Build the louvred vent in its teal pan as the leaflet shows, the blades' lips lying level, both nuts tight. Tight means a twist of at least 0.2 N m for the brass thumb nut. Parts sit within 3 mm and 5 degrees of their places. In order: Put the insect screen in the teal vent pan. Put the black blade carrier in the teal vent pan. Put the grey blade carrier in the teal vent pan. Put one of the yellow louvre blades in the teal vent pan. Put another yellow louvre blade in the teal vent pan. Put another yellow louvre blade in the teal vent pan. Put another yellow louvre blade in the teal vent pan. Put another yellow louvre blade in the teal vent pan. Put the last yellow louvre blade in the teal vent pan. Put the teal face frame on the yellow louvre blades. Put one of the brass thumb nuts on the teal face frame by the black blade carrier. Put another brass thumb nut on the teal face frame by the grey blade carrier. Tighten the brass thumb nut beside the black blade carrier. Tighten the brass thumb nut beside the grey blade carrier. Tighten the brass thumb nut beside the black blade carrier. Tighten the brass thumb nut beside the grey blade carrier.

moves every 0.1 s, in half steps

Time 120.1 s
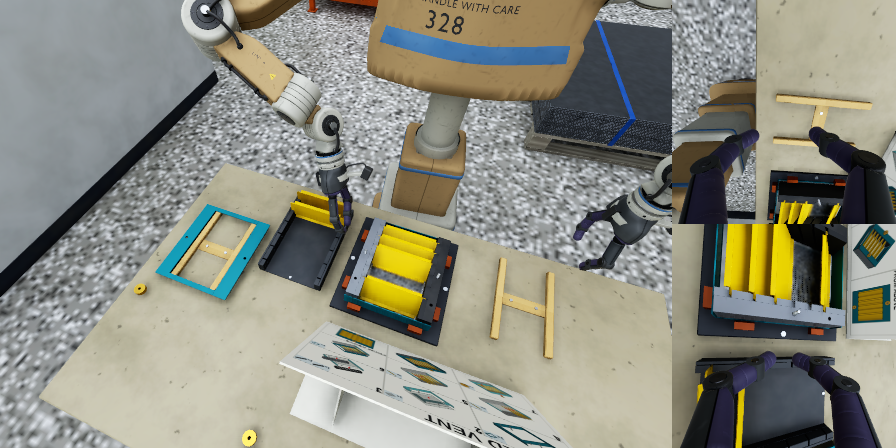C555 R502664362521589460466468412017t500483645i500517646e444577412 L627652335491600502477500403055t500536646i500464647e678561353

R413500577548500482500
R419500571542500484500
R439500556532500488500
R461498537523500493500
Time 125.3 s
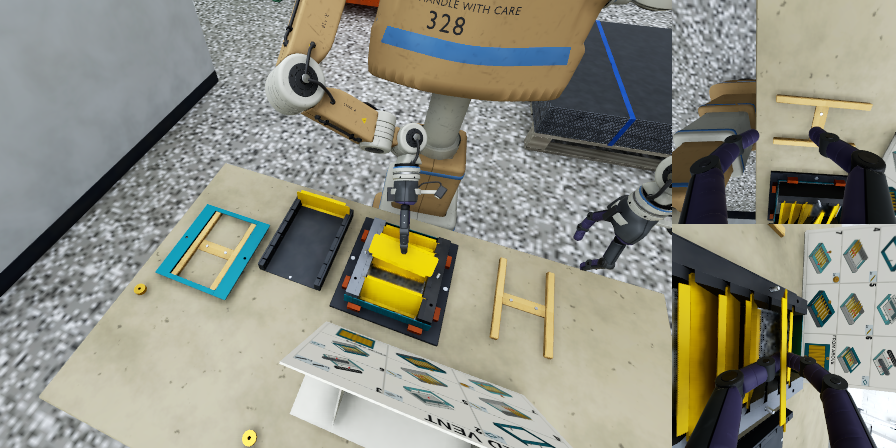C555 R538664343498562421477423440000t500495644i500506646e480592389 L627652335491600502477500403055t500536646i500464647e678561353

R498512490
hold
R498498504
hold
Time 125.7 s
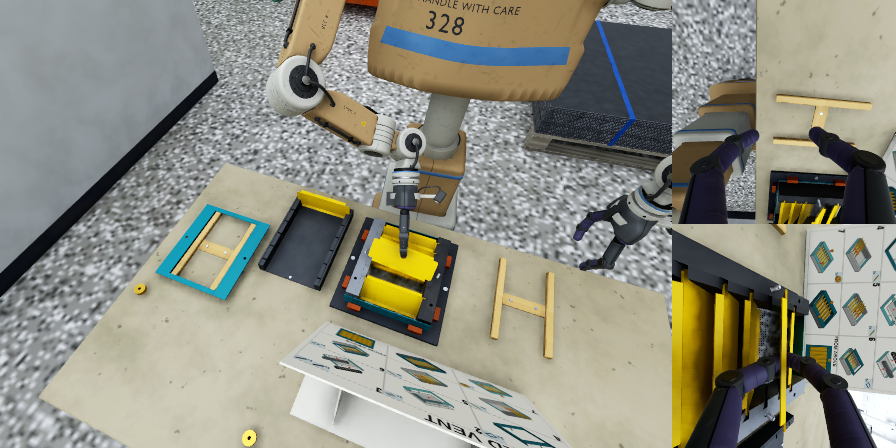C555 R537665342499562421477423440000t500495644i500506646e481593389 L627652335491600502477500403055t500536646i500464647e678561353

hold
R497502501
R495504498498500499500
R495506496
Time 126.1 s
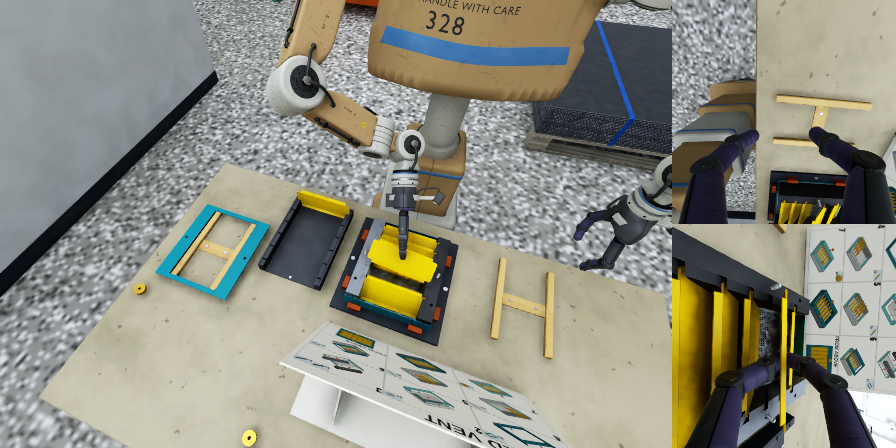C555 R537666341499561421477423441000t500495644i500506646e481593389 L627652335491600502477500403055t500536646i500464647e678561353

R497504497
R497504497
R498504495
R498504495
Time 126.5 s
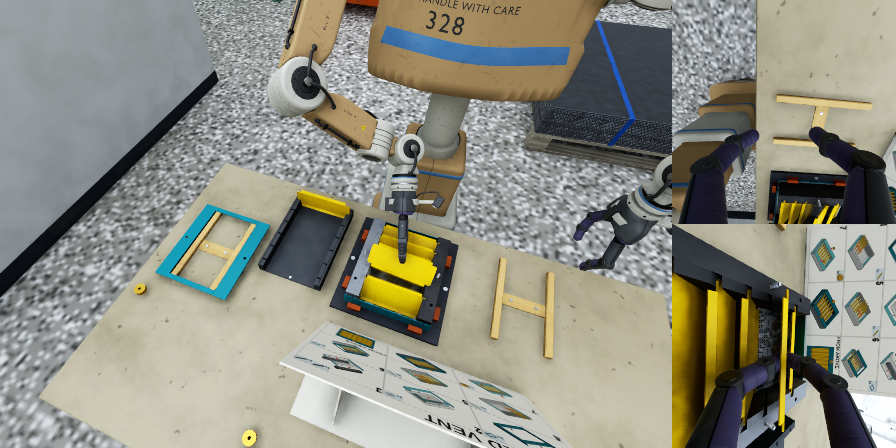C555 R537667339499561421477423441000t500495644i500506646e481594390 L627652335491600502477500403055t500536646i500464647e678561353

R497504497
R497504497500498500500
R497504497
R493504497499496497500
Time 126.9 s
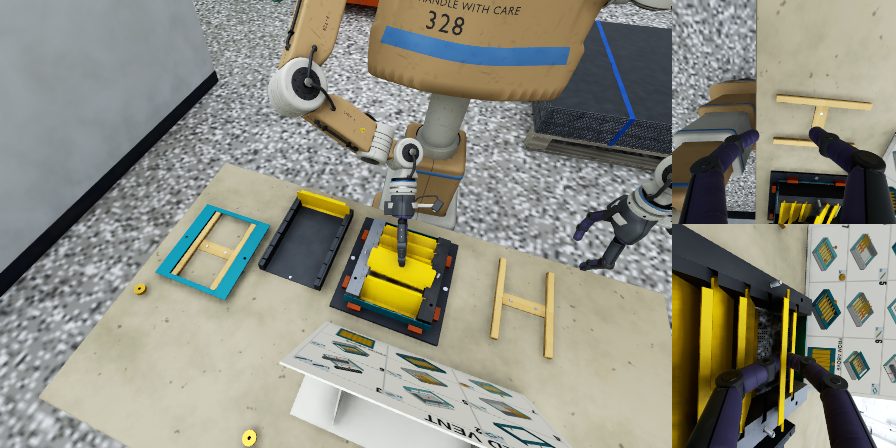C555 R536669338500561421478423441000t500495644i500506646e482594390 L627652335491600502477500403055t500536646i500464647e678561353

R493504497498494495500
R493504497497494492500
R495504498498494495500
R496500500499496497500
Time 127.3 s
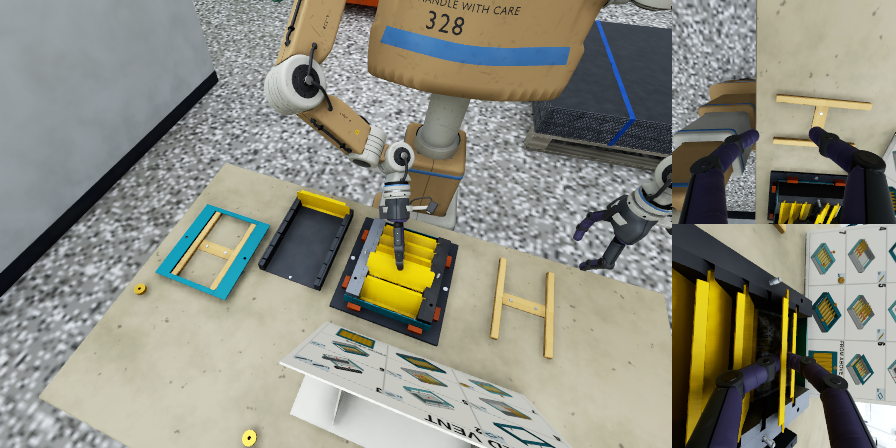C555 R536670337506560420477423441000t500495644i500506646e481592389 L627652335491600502477500403055t500536646i500464647e678561353

hold
R498498504
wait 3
R498496504
hold
hold
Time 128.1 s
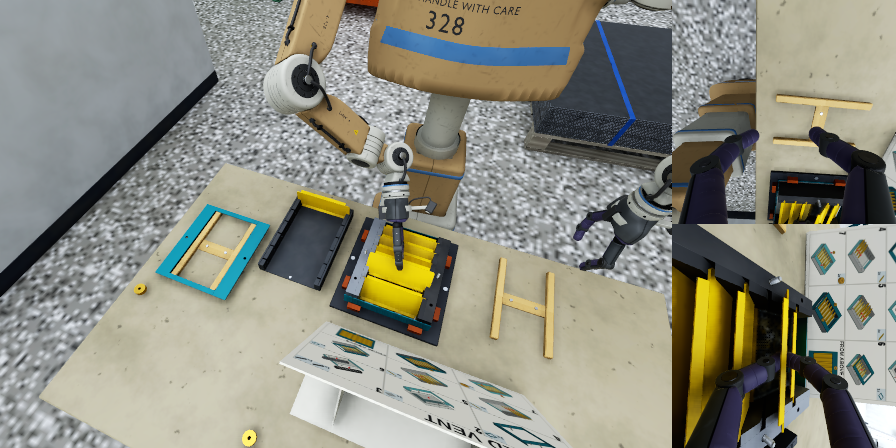C555 R535670337506560420477423441000t500495644i500506646e481592389 L627652335491600502477500403055t500536646i500464647e678561353

R499494506t500525485i500462472
R500492509t500512494i500481490
R500490511t500499500i500500501
R500490511t500498500i500502500
